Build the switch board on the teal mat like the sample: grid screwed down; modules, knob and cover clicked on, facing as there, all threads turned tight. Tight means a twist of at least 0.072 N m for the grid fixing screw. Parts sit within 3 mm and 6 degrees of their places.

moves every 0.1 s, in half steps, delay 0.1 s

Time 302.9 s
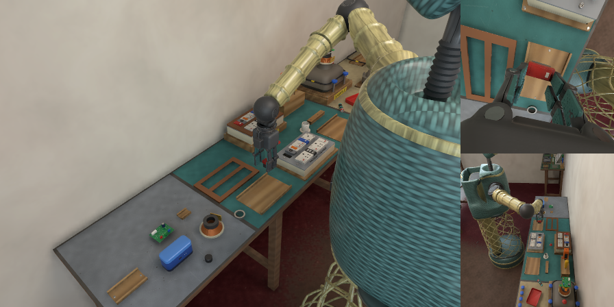C537 R520697504499600501571501429044e601587570

R565498590501496498500e652550489
R565502591501496498500e650562479
R563506590503496499500e641568471
R553518574
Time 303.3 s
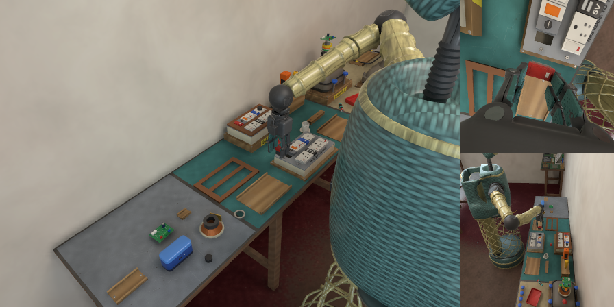C537 R536698526499600501573501431044e643603565

R535530548
R516530526
R505520509
hold
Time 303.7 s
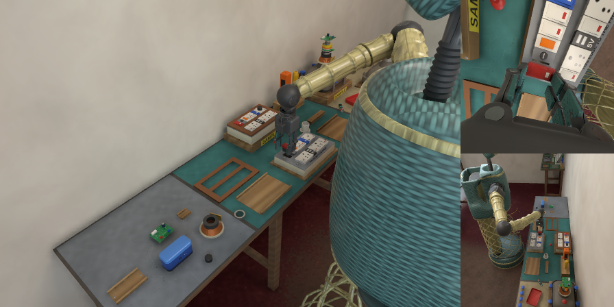C537 R541703533500600501573501432044e651608563

hold
hold
R498500499
hold
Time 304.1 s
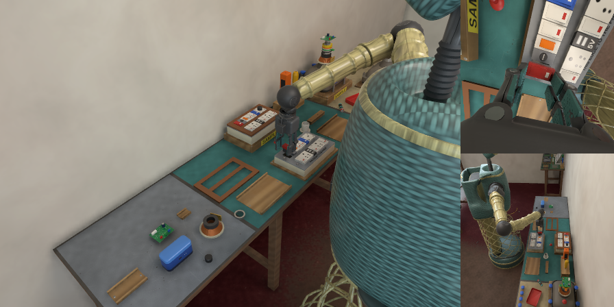C537 R541704533500600502573501432044e651608563

R497506496
R498516495500498500500
R500522496
R499522497
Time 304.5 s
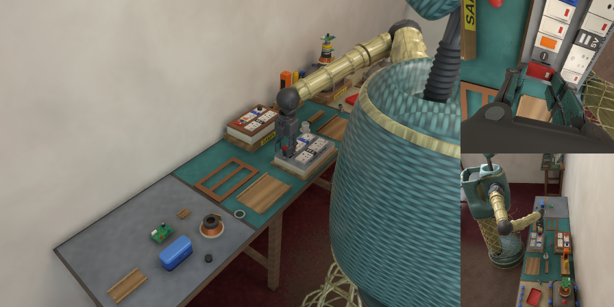C537 R541706532500600502573501432044e649607564

R500514500
R501506498
hold
R499500497
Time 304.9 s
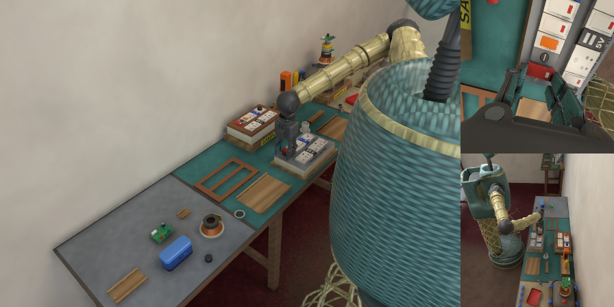C537 R541709532500600502573501432044e647606564

hold
R498506499
R498514499
R501524498
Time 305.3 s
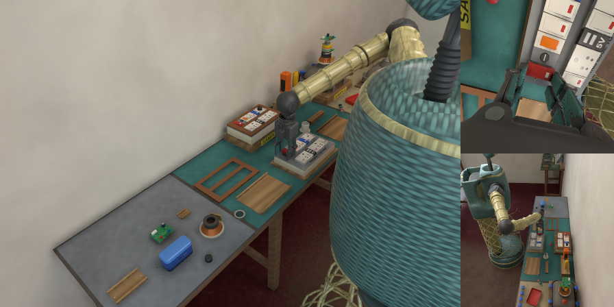C537 R541709532500600502573501432044e647606564

R501534498
R500532500
R500540500
R500536500
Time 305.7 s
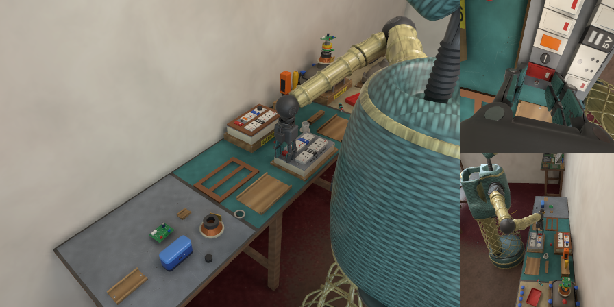C537 R541713532501600503574501432045e644605565

hold
R500532500
R500520500
R500510500
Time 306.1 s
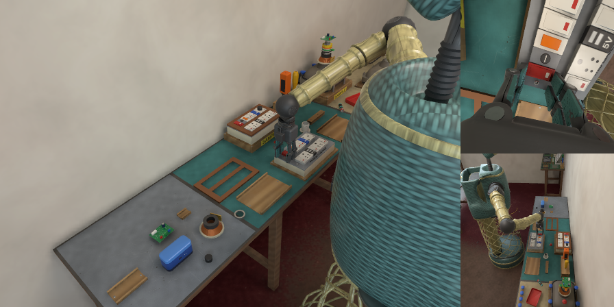C537 R541713532501600502574501432044e644605565

R500500500
R500496500
R500494500
hold
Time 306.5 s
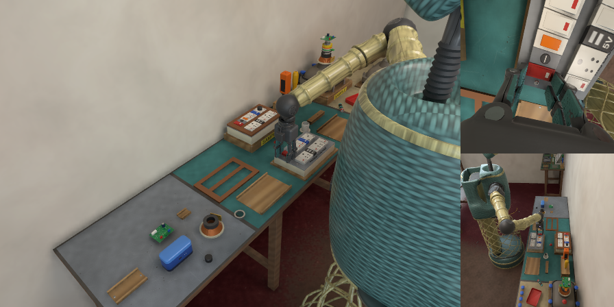C537 R541713532500600502573501432044e645606565

hold
hold
R499500497
R501502498500500500510
R500500500500500500508
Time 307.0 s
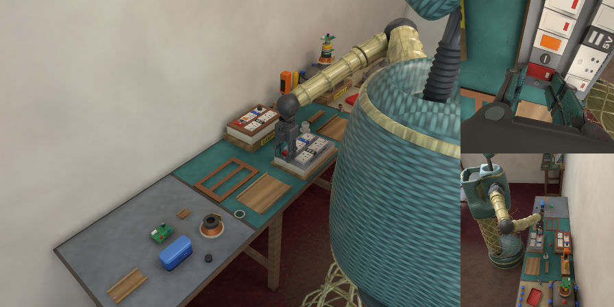C537 R541712532500600501574501432044e645606565

R500500500
hold
R499496497
R497474496
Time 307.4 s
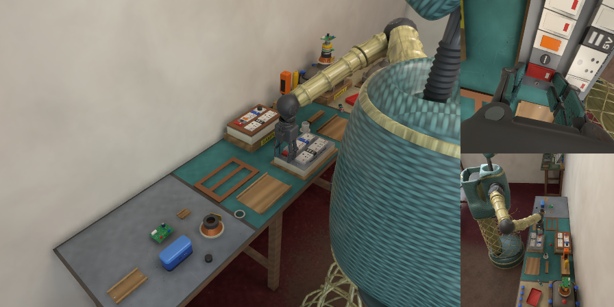C537 R541713532500600501574501432053e645606565

R494452490500500500485
R475452459
R454466431
R442484414e375440528
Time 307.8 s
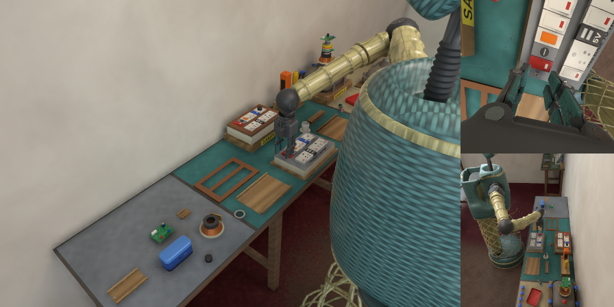C537 R539705528500600501573501432038e644604565

R438496408e358448522
R442500405e347452513
R443500408e349458505
R439500410e353470496
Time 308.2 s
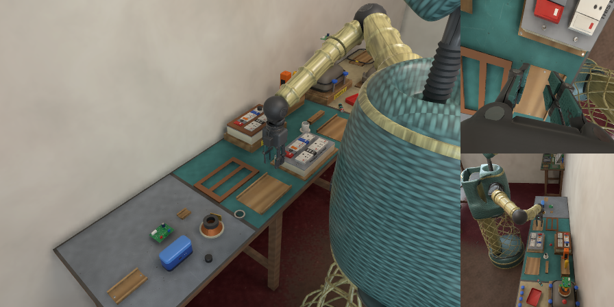C537 R526703509500600502574501432038e614592570

R438502408e355478487
R438500408e358484478
R437498405e361492470
R438500408e365498461
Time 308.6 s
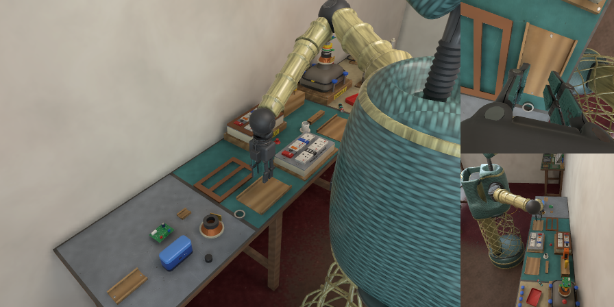C537 R513703490500600502574501432038e581586567

R439500410e372498456
R440500409e380504453
R440500409e387504449
R440502409e388506441
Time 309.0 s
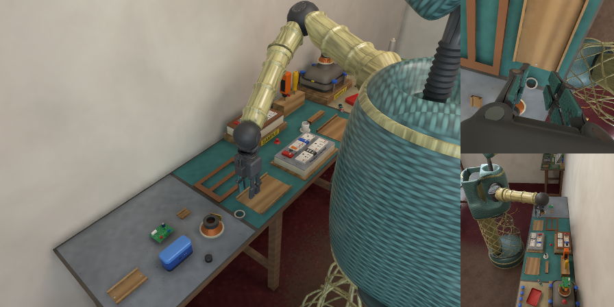C537 R499702470500600502573501432038e552585558

R438500408e395508438
R440500409e403510435
R441500411e410510434
R441500411e414512429
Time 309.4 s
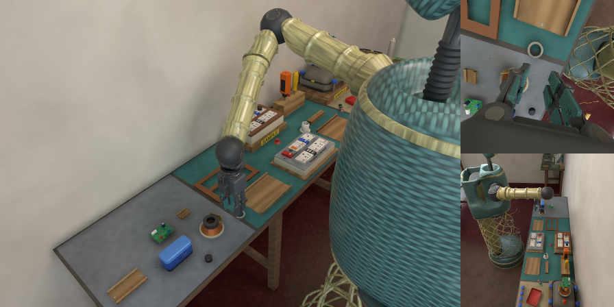C537 R485703450500600502574501432038e528586545

R439500410e420512428
R440500409e422514422
R442504409e428516423
R445522416e433528423
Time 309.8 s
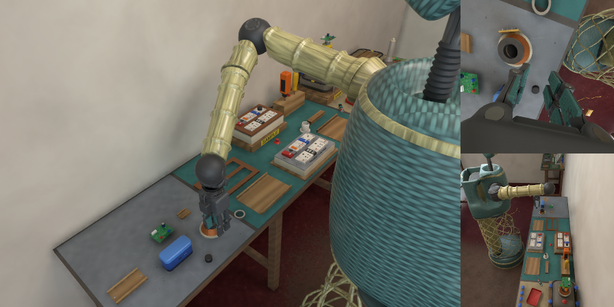C537 R472703431500600502574501432038e510589528

R454544431e444542433
R471556459e464546456
R488558483e483542481
R497540496e493526492
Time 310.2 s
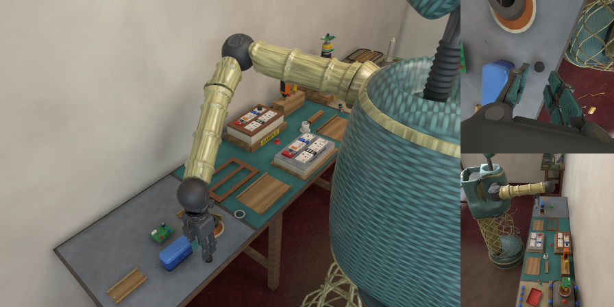C537 R462711416501600502574501432038e498596514

R500520500e498512499
Re500506500
hold
hold
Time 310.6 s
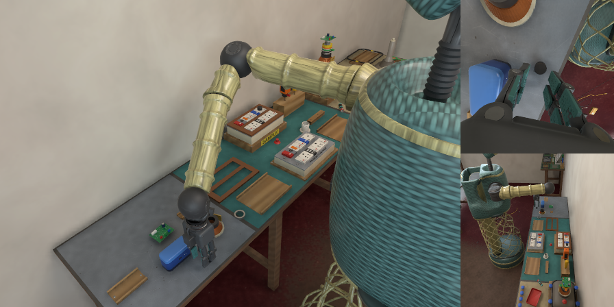C537 R462717415500600502574501432038e496600513

R501514503
R502526501
R501528498
R501522498
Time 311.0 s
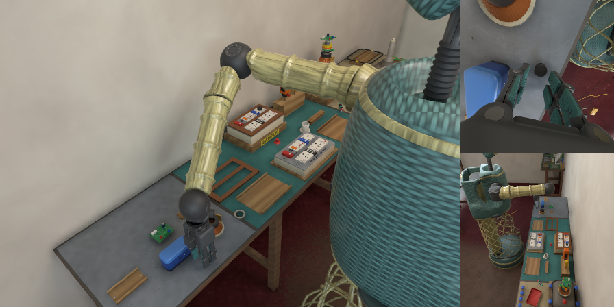C537 R462719415500600502573501432038e496602513

R503514499
Re500512504
hold
R499500502500500500476
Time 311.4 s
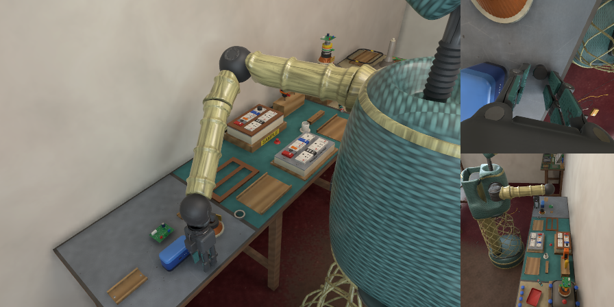C537 R462723415500600502574501432038e496604512

hold
hold
R499498497
R499494497
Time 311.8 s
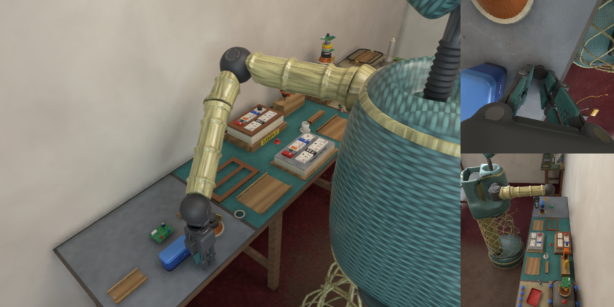C537 R462723415500600502574501432023e496605513

R500472500
R502444501
R507418508e518446522
R516408521e530442535
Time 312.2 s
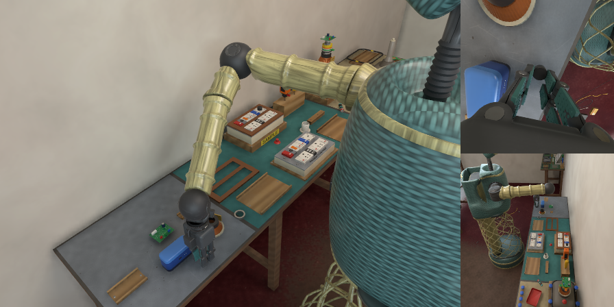C537 R462716415500600501573501432023e496600513

R536430551e548450557
R553460574e563464573
R564486589e571478579
R565496591e574484576
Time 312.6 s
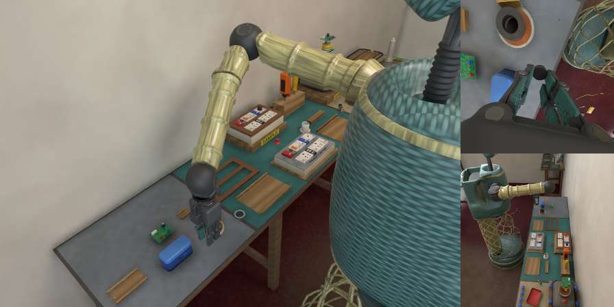C537 R471701428499600501574501432023e511588529

R565502591e581490577
R565502591e588492576
R566500592e594492572
R566500592e601492571
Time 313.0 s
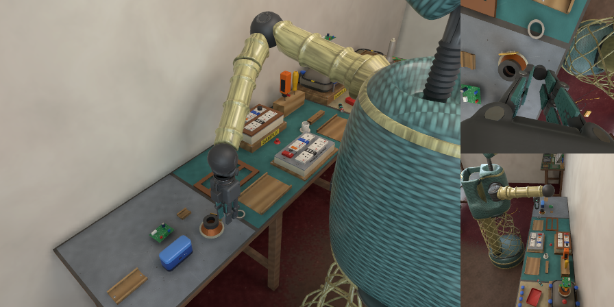C537 R484701445499600501574501432023e525586542

R565500591e605492564
R565500591e611492560
R565500591e616496554
R565500591e626500552
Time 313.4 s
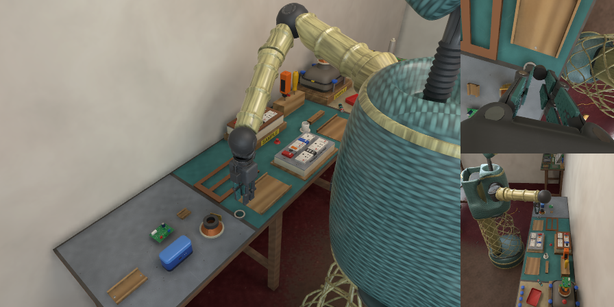C537 R498701465499600501574501432023e549585557

R565500591e633502547
R565500591e636506537
R564500589e639514530
R563498590e647518522
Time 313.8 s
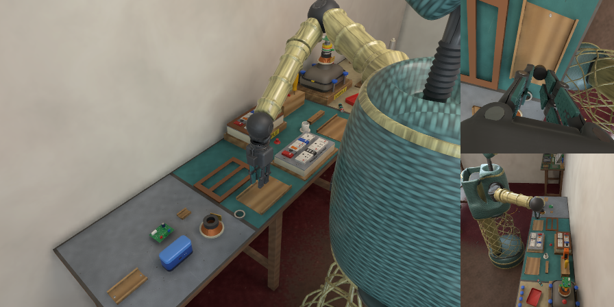C537 R513701485500600501574501432023e579586567

R564500593e653520514
R565500591e656530504
R564500589e658546494
R562500588
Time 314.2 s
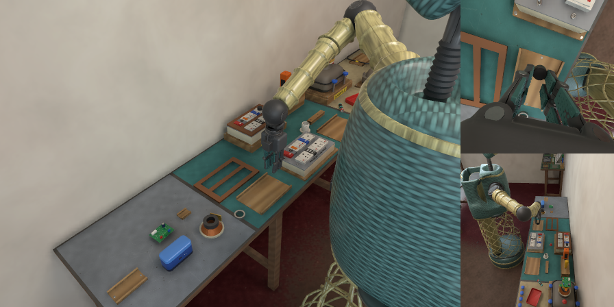C537 R527701505500600501574501432023e613591570

R560500587
R558498586
R560500587
R561500590
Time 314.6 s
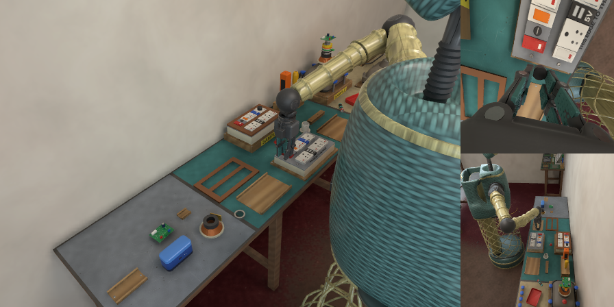C537 R541701523500600500574501432023e647605564

R560500591e613578441
R565500591
R566500592
R564500593
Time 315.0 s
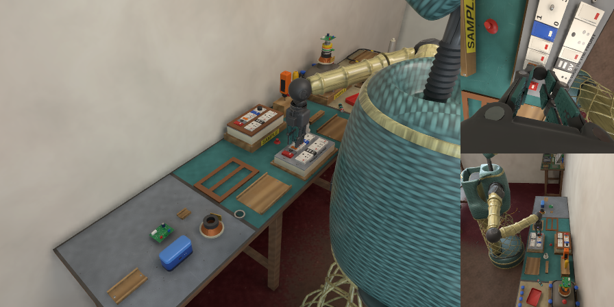C537 R557701545500600500574500432023e678627547

R556502581
R542508560
R524510538
R509508518503502499500
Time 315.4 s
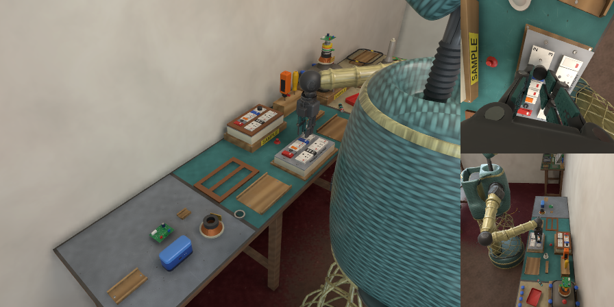C537 R567702559500600500574500432023e685632541

hold
R498500499
hold
R498500499
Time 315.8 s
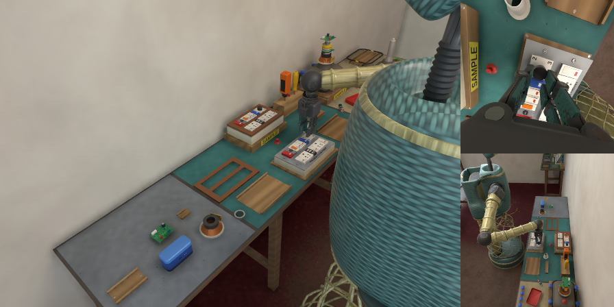C537 R568704561500600502573501432023e686632540

hold
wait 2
R499498497
hold
R498498499
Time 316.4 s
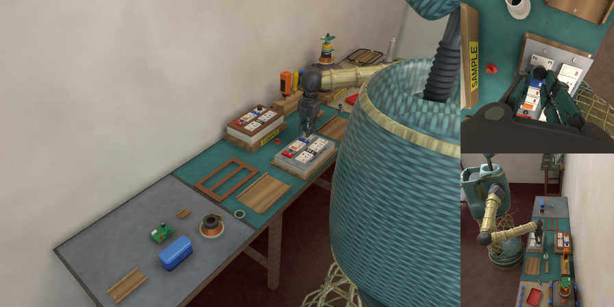C537 R568704561500600502573501432023e685631540

hold
hold
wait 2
R503498499
hold
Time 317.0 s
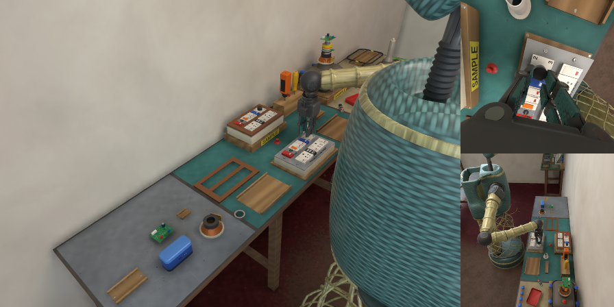C537 R568703561500600501573501432023e685631540

hold
hold
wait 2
R499510497
R500520496
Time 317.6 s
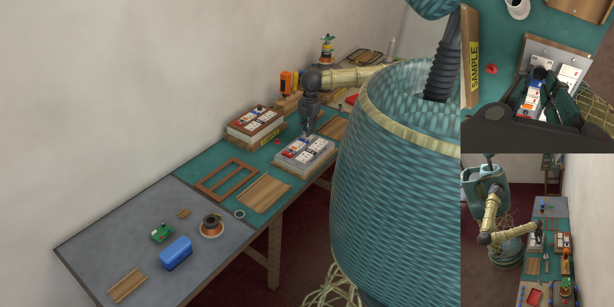C537 R568704561500600502573501432023e686632540

R501520498e501506498
R500516500
R501518498
R500520500
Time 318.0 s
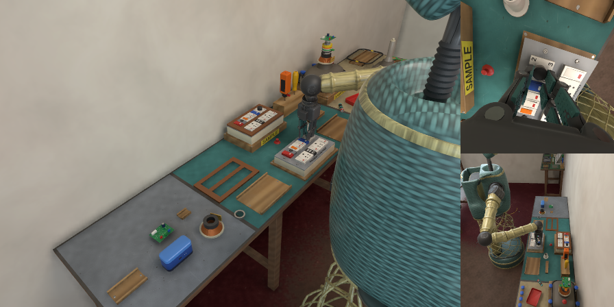C537 R568708561500600501573501432023e685632540

R500524500
R498532499
R498532499
hold
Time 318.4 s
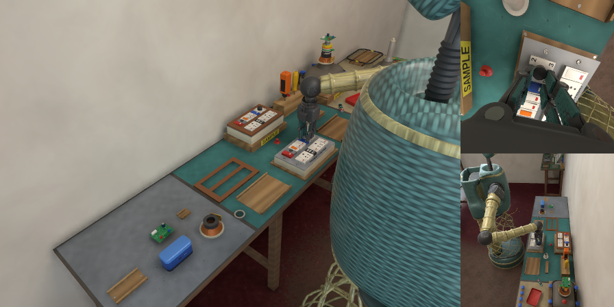C537 R568709561501600502573501432023e684631541

R500522500
R500512500
R498502499
R498494499
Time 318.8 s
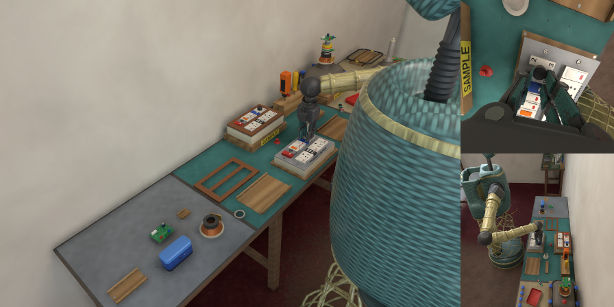C537 R568709561501600502573501432023e685631541

R498492499
R501492498
hold
hold
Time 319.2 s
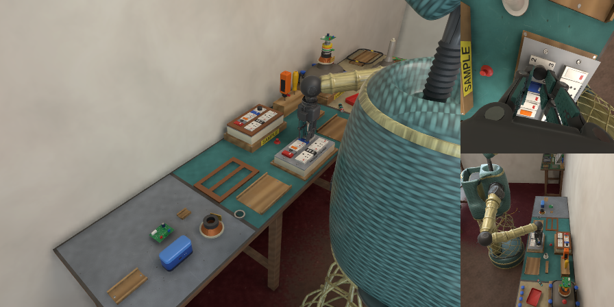C537 R568709561500600501573501432023e685631541

R498496499
hold
R498498499
R500500500500500500511
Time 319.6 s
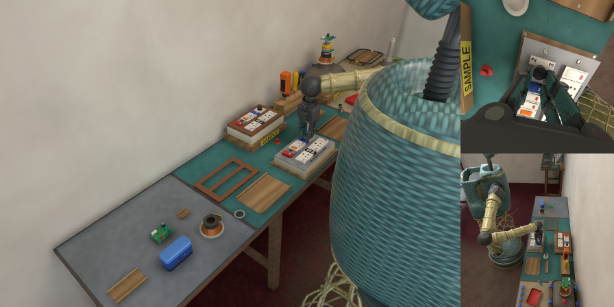C537 R568709561500600501573501432023e685631541

hold
hold
R499500497
R499496497
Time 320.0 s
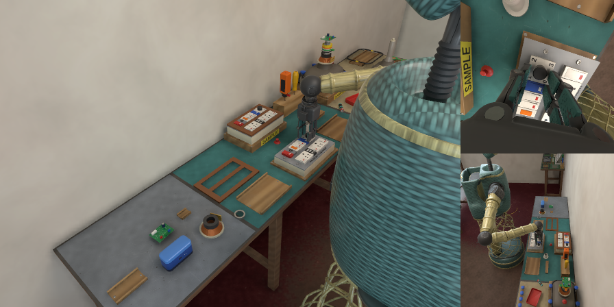C537 R568709561500600501573501432034e685631541

R493478492
R481462484e492500507
R454468462500498500497e465484530
R429484441
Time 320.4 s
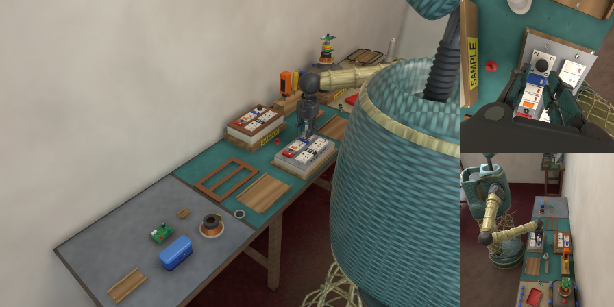C537 R565704558500600501573501432034e684631541

R414494434
R413498431
R419500434
R422500436499502502500
